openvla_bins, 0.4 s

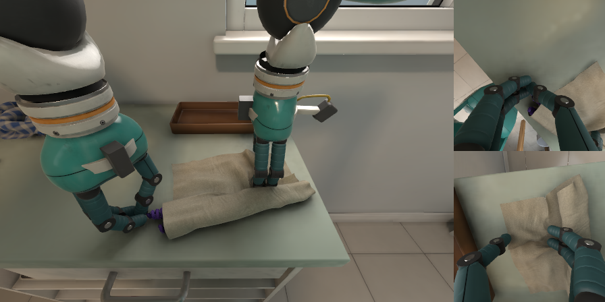R 62 20 320, 0 67 74, -1 74 -67, 59, tips 0 -39 146, 12 37 147, -12 37 146. L -129 86 247, -1 77 64, 57 -52 64, 0, tips 0 3 145, 12 -5 146, -12 -6 147. Base. Head 0 42. Camera 1050, 0 -74 -67

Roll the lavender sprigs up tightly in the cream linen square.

122 129 127 128 128 128 121 128 128 128 128 128 128 128 128 128 128 128 128 128 128 128 0 128 125 126 128 131 127 128 131 127 128 128 128 128 128
